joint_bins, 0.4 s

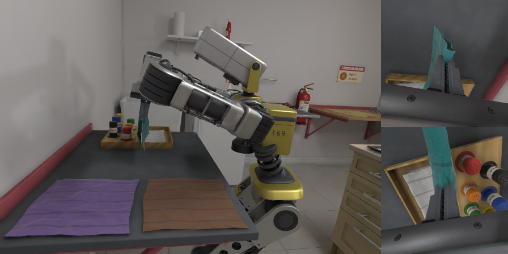R joints 103 30 -77 92 95 -103 -40, 472 -105 178, 15 4 -99, 96 24 16, 2. L joints 113 28 -87 100 -77 99 -2, 425 84 178, 16 4 -99, 96 24 16, 3. Torso joints 269. Base. Camera 181 867 363, 8 -97 -25, -99 -10 6

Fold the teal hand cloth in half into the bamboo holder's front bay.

122 161 133 136 116 135 99 0 128 87 124 97 115 122 136 13 128 128 128 128
